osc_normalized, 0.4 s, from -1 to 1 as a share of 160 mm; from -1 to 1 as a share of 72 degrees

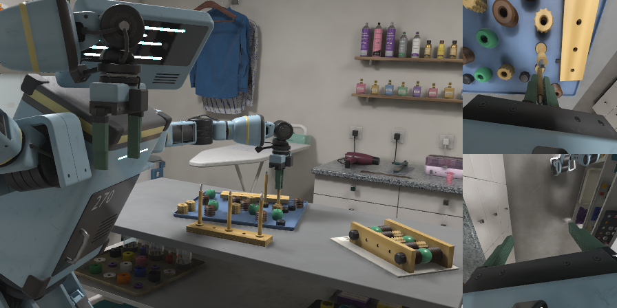R 308 -379 1193, 0 0 -100, 0 100 0, 110. L 426 720 932, 1 0 -100, 20 98 0, 11. Base. Camera 687 -1162 1338, -23 96 -15, 97 24 4

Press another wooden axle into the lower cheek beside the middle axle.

[0.000, 0.000, 0.000, 0.000, 0.000, 0.000, -1.00, -0.011, -0.102, 0.209, 0.000, 0.000, 0.000, 1.00, 0.000, 0.000, 0.000]
